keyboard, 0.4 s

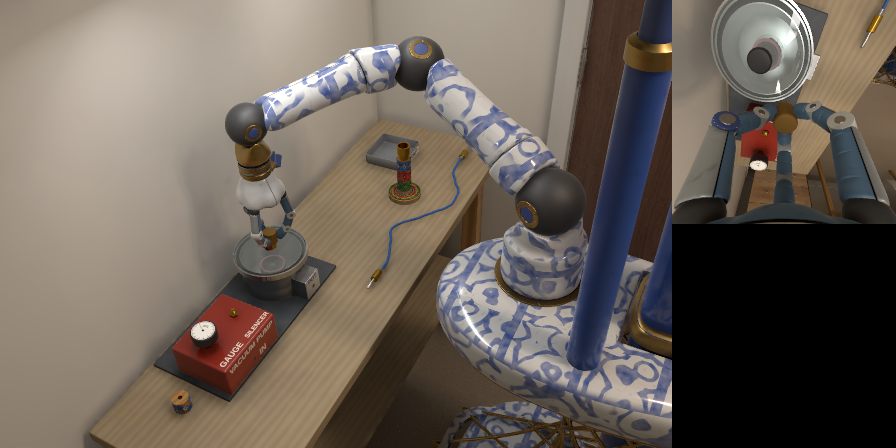R -208 876 1017, 0 100 -1, 70 -1 -72, 21, tips 0 -18 146, 17 10 147, -15 9 146. Base. Camera 1066, -6 64 76, 100 9 0

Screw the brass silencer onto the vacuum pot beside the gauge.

> a53 f26 s69 q11 x15
